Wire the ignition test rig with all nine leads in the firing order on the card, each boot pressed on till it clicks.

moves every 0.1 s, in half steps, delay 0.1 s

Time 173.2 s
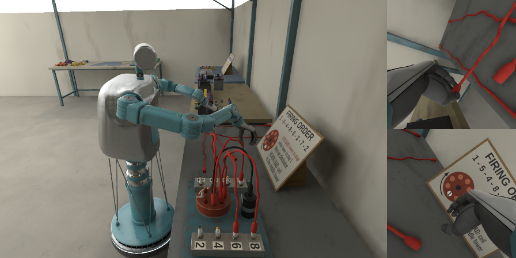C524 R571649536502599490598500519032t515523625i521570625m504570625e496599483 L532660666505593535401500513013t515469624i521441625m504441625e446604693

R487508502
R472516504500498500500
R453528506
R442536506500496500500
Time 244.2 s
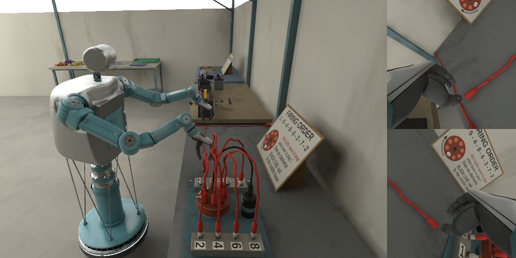C524 R512654509499598480600500493032t515523625i521570626m504570625e426620484 L521655646500600505401500511032t515477625i521430625m504429625e428622661

hold
hold
R500516503497500500500 L498514493503500500500
R497534506494500500500 L497532486506500500500
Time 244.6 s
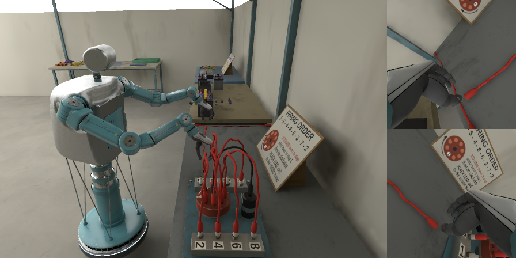C524 R512655509499598479600500493032t515523625i521570626m504570625e426620484 L521655646501600506401500510032t515477625i521430625m504429625e428623661

R495552509493500502500 L494550480507502498500
R495562509492500500500 L494558480507502498500
R496558507494500500500 L497556489
R499548504 L498548496
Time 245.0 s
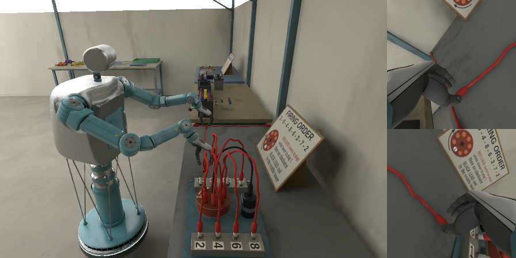C524 R511667511498597474600500493032t515523625i521570626m504570625e425624487 L520666642501599510401500511032t515477625i521430625m504429625e426627659

R500532500 L500534500
R500518500 L500520500
R500508500
hold
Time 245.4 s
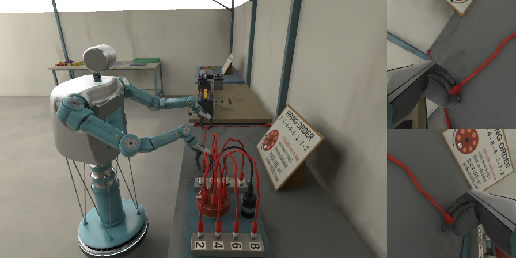C524 R511671511498597474600500493032t515523625i521570625m504570625e424625488 L520671642502599510401500511032t515477625i521430625m504429625e426628658

Li501500500
hold
Rt500504500i500497500m500497500 Lt500496500i501502500m500503500
Rt500506500i500495500m500495500 Lt500494500i500504500m500505500
R500502500t500506500m500495500 Lm500505500
Rt500505500i500494500m500495500 Lt500495500i500505500m500505500
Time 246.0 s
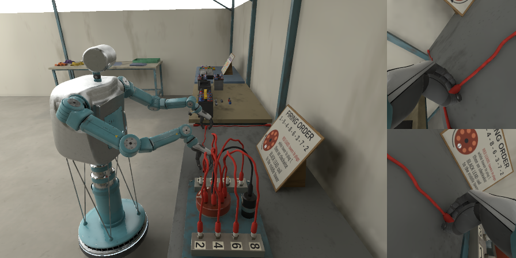C524 R511671511499597474600499493023t516528625i521568626m504566625e424625488 L520671642502599510401501511025t516472625i521431625m505434625e426629658

Rt499505500i500494500m500495500 Lt500495500i500505500m500505500
Rt499505500i500493500m500495500 Li500506500m500505500
Rt500505500i501492499m500495500 Lt500495500i500506500m500506500
Rt500500499i501492499m500500499 Lt499500499i500507499m500500499
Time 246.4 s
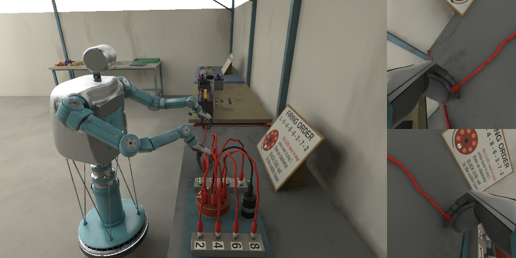C524 R511671511499597474600499493015t515532625i521562626m504561626e424625489 L520671642502599510401501511017t516469625i521435626m504438626e426629658

R497504500t500506498i500495498m500498499 Li500508499
Rt501515495i499491497m500496498 Lt500497499i500502499m500502499
Rt502523492i499487495m500493498 Lt501488497i500505498m500506499
Rt503523492i499486495m501493497 Lt502481495i499510497m500508498
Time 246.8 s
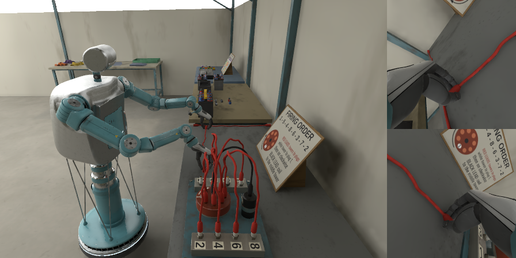C524 R511671511499597474600499493013t515533624i521561626m504561625e424625488 L520671642502599510401501511015t515468624i521438625m504439626e426629658

Lt502477492i499514495m500509496
Rt503521492 Lm500509496
hold
hold
hold
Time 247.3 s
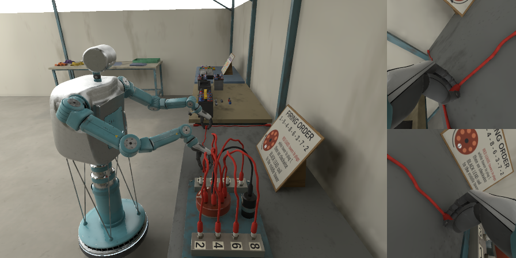C524 R511671511498597474600500493012t515534624i521561626m505561625e424625488 L520671642502599510401501511012t515466624i521439625m504439625e426629658

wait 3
R499500499 L500500500
R499482499 L500482500
R500460500504504501500 L499460499496498502500
R502440504513510498500t502515495i500489496m500495498 L498440496487494502500
R502432507518516498500 L500432494482492502500
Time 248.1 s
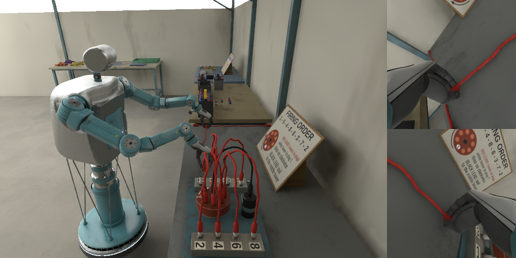C524 R511666511498597477600500491012t515534624i521561626m505561625e425623487 L520666642501600508401500510012t515467624i521439625m504439625e426627659

R502424510523520497500 L501424490476490502500
R499418513527524495500 L501418484472490501500
R497416511528526494500e510480493 L502418480470488502500
R497416509529524492500 L502418477470488502500
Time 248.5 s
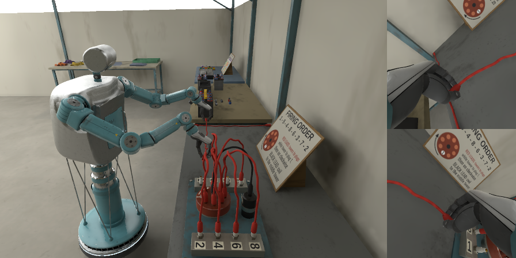C524 R511649514499600494597500475012t516533624i522561626m505561625e427620487 L520649639500599490400500503012t515467624i521439625m504439625e429623660

R497420506528524491500 L502420472470488499500
R494420503527526489500 L503422467470488499500
R493422502527526489500t502516495e505482486 L503424462470488499500
R493424502527524487500e505474472 L503424459469488498500
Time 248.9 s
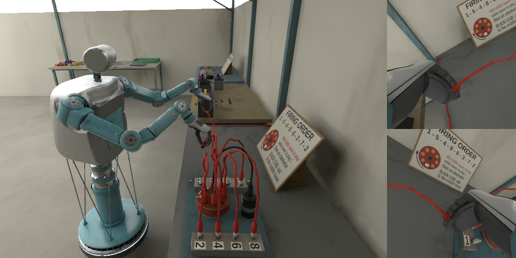C524 R510632516507599514591500458012t516533624i522561626m505561625e428617485 L521632632502595469400500494012t516467624i521439625m504439625e433620658

R493428499525524485500t501515495e506470464 L503426453470488497500
R492428500525524485500e505470466 L504430452470488497500
R493430499525524485500e503468467 L504432449470490497500
R493432499524524484500e503468467 L503434448472490495500t502480493m501510496
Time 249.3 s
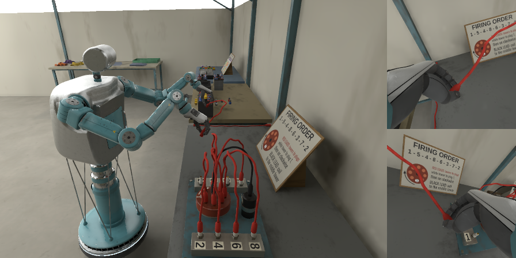C524 R509616516522593530582500442012t516533624i522561626m505561625e429610478 L522617621507586449401500485012t515467624i521439625m504439625e437619654

R493436499522524482500e502468469 L501434443472488495500
R493438499522524480500e501470473 L501438441472488495500
R493438502522524480500e501478484 L501438441471488492500
R494440503521524478500 L500442439471488492500
